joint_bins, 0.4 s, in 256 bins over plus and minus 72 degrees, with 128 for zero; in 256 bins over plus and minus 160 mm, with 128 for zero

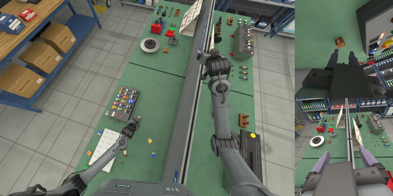R joints 25 20 -11 105 0 -70 20, 684 -314 511, 85 -19 -49, -16 -98 9, 94. L joints -15 17 -39 92 16 -34 154, 367 100 70, 60 -17 -78, 69 60 40, 36. Torso joints 716. Base. Camera 216 3 973, 36 2 -93, 6 -100 0

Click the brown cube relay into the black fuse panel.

128 128 128 128 128 128 128 255 109 94 171 124 105 157 144 97 128 128 128 128
